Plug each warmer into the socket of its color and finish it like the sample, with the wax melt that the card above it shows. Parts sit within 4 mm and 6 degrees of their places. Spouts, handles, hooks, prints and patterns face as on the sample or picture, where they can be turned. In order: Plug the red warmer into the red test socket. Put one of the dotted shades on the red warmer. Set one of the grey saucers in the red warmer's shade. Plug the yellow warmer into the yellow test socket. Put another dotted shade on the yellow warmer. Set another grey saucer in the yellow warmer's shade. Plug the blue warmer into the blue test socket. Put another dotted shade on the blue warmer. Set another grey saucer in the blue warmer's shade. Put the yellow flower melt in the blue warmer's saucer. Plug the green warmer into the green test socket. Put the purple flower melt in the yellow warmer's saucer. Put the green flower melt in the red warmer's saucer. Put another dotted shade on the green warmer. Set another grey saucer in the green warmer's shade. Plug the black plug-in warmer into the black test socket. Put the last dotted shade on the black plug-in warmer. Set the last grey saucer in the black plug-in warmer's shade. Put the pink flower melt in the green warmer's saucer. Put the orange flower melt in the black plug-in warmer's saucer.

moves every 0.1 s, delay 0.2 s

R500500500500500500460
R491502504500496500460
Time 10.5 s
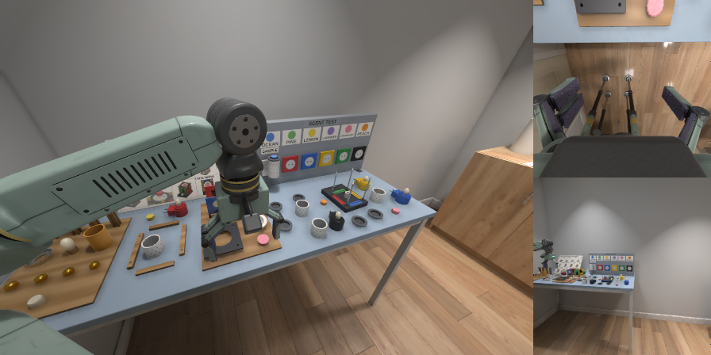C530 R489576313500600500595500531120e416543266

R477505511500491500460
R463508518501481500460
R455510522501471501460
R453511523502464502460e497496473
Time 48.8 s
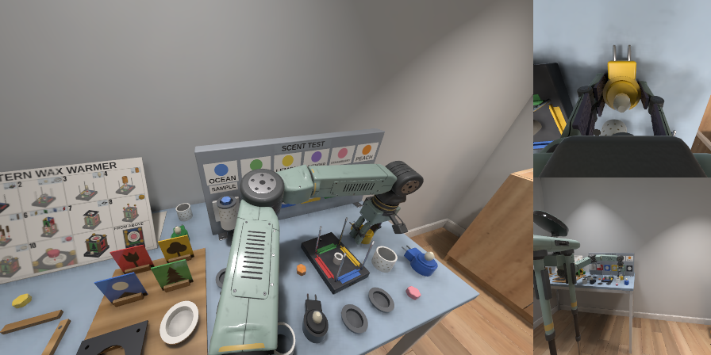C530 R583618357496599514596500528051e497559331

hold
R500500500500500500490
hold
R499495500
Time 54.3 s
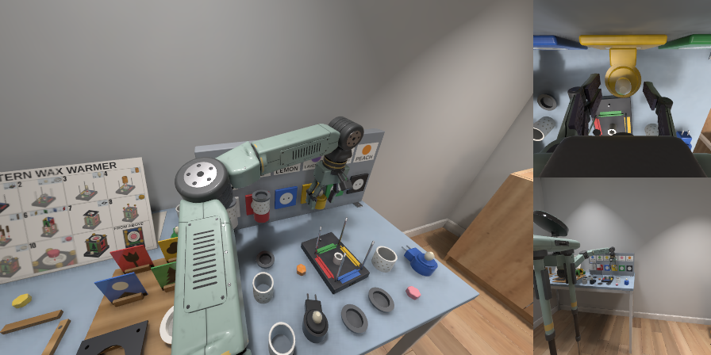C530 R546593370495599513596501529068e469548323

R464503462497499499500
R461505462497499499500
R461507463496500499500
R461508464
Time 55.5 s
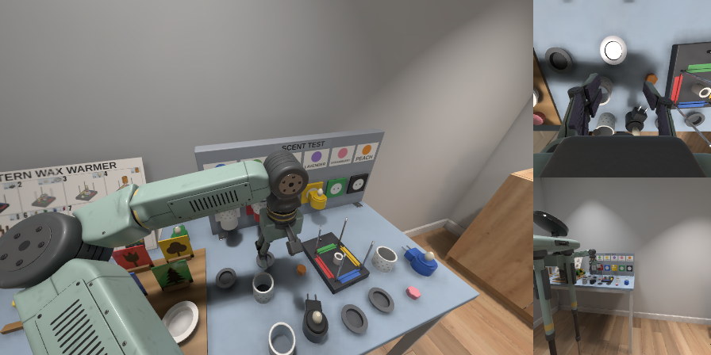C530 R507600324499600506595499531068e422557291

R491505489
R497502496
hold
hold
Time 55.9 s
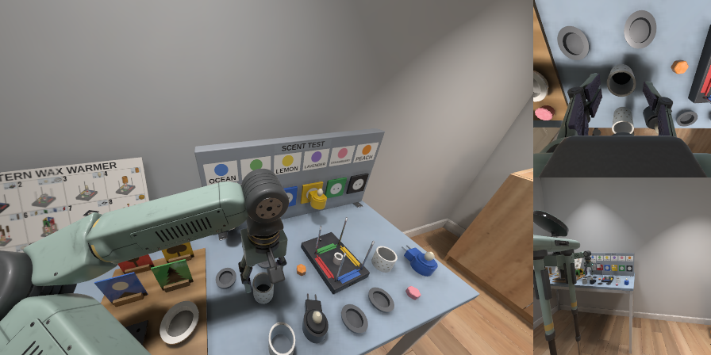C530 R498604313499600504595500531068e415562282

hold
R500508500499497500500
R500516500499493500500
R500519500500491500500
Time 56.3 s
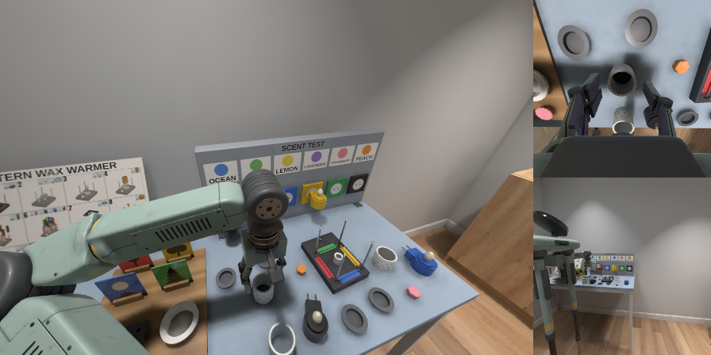C530 R498605313499600503595500531068e415562282

R500518499500491500500
R500514499
R500510499500498499500
R500505500
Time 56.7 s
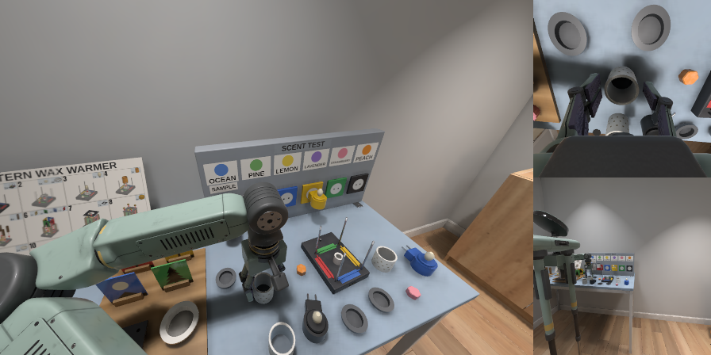C530 R498612312498600502591501542068e414563281

hold
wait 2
R500500500500500500480
hold
hold
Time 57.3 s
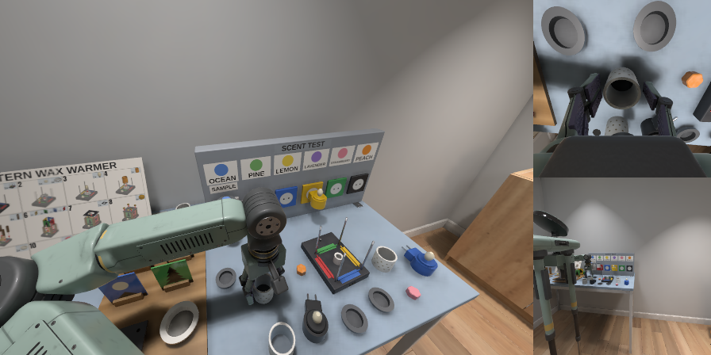C530 R498614312499600503591500543068e414565281

hold
hold
hold
R500494501
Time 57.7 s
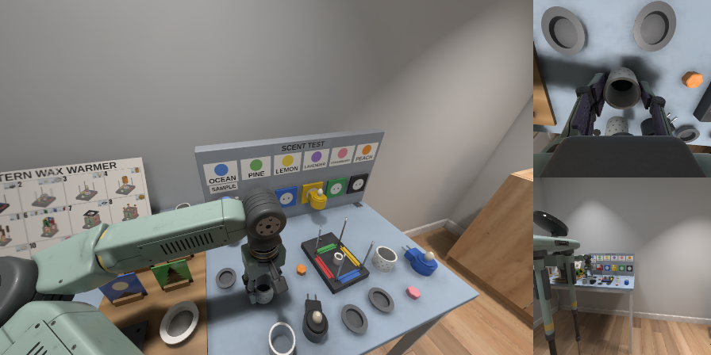C530 R498614312499600503590500543054e414565281

R502484502500500500497
R507473509
R514465520500501501500e517475520
R521463530500502501500e524472528
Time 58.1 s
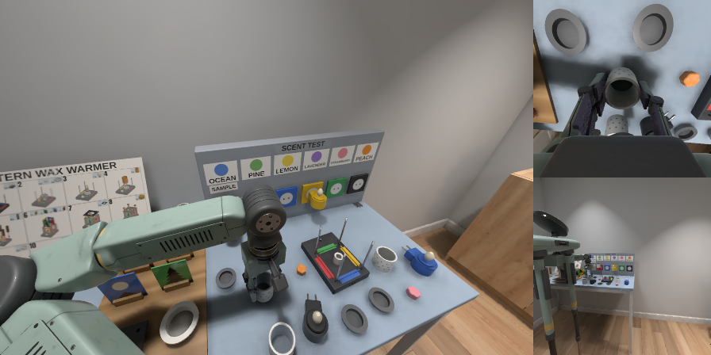C530 R498611313499600503590500543051e414564281

R527464536500503500500e530474533
R529469539500503500500
R529472541501503500500
R531473542501503500500
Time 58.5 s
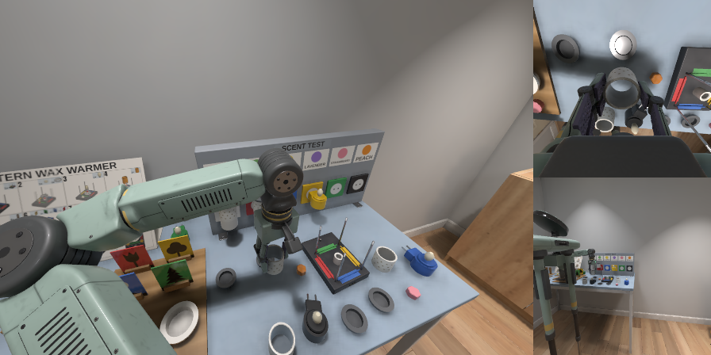C530 R506597324499600502592500540050e423553292

R531473542501503500500
R531475541501503500500
R532475542501503499500
R533477542
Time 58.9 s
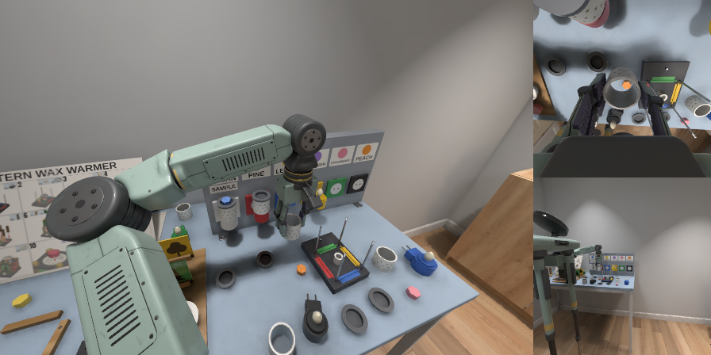C530 R518585340498600502593501536050e438546305

R533478543501502500500
R533482543501503500500
R534487544501503500500
R531494539
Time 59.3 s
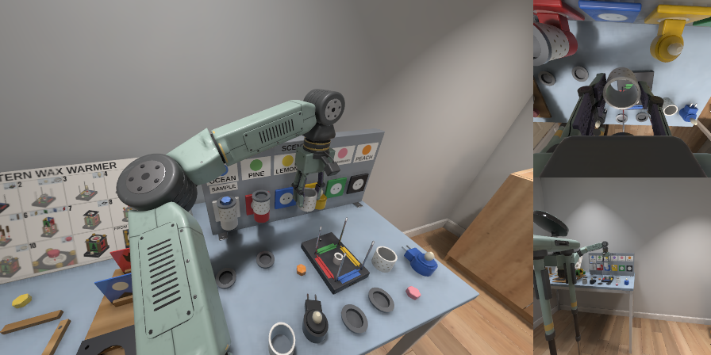C530 R532575358499600502594500533050e457542315

R525500531
R515503520
hold
R501501503501501500500
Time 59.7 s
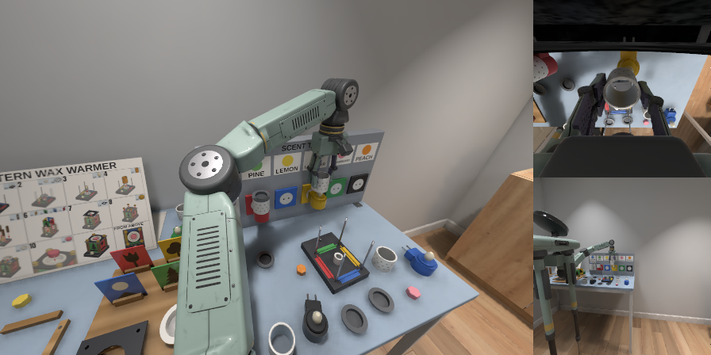C530 R544572373499600502595500530050e476542322

R499500500
hold
hold
R500500500
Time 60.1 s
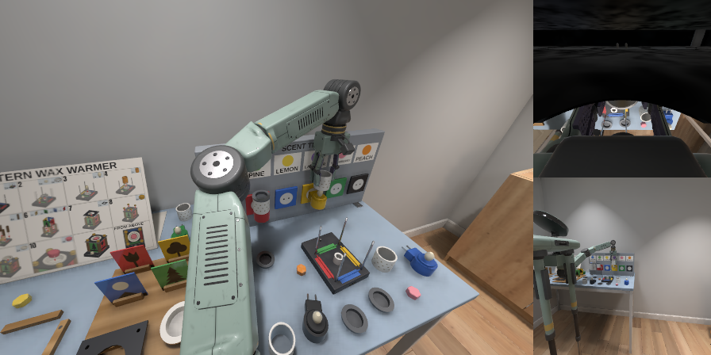C530 R546572376499600503595500530050e479542323

hold
hold
R500511500
R500521500
R500524501
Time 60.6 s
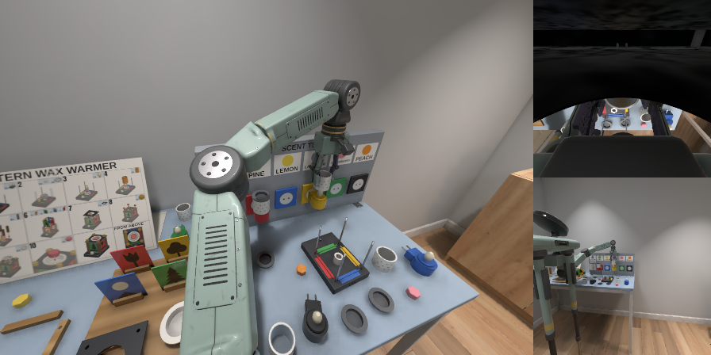C530 R546572376499600503595500530050e479542323

R500518500
R500514499
R500511500
R500506501500500499500
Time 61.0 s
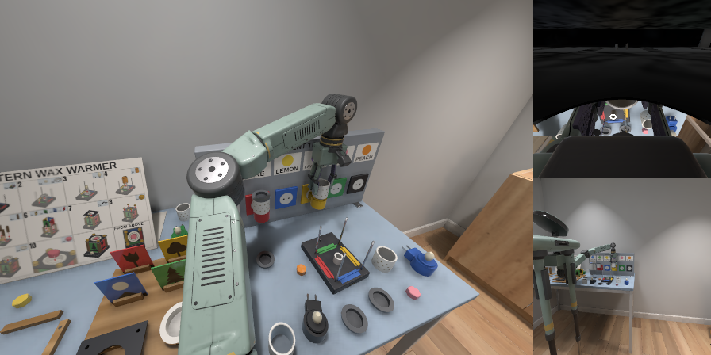C530 R546581376499600503595500530050e476546324

R500502500
hold
hold
R500501500500500500521
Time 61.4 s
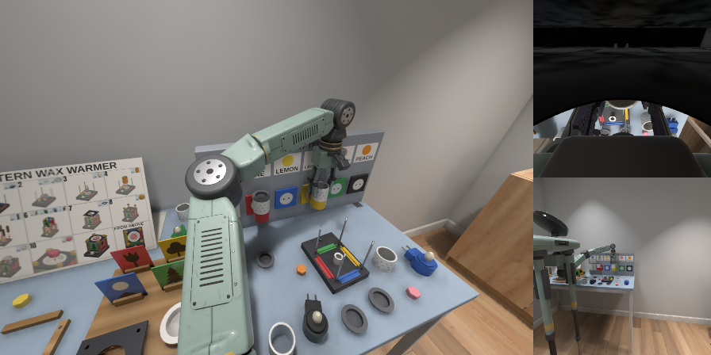C530 R546583376500600503595499530050e475547325

hold
hold
hold
hold
hold
